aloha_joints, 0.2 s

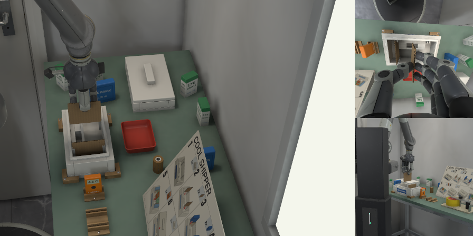R joints 25 12 2 140 2 32 -99, 385 -111 204, 5 8 -100, 52 85 9, 0, tips 0 -12 175, 30 10 178, 0 10 178, -30 10 178. Torso joints 873. Base. Camera -331 -1225 1394, 51 51 -69, 74 -67 4
[0.434, 0.211, 0.036, 2.446, 0.035, 0.552, -1.719, 0.00, 0.000, -0.012, 0.175, 0.030, 0.010, 0.178, 0.000, 0.010, 0.178, -0.030, 0.010, 0.178, 0.873, 0.000, 0.000, 0.000]

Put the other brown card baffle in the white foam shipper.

[0.337, 0.252, 0.070, 2.421, 0.046, 0.517, -1.585, 0.00, 0.000, -0.003, 0.172, 0.030, 0.006, 0.176, 0.000, 0.006, 0.176, -0.030, 0.006, 0.176, 0.873, 0.000, 0.000, 0.000]
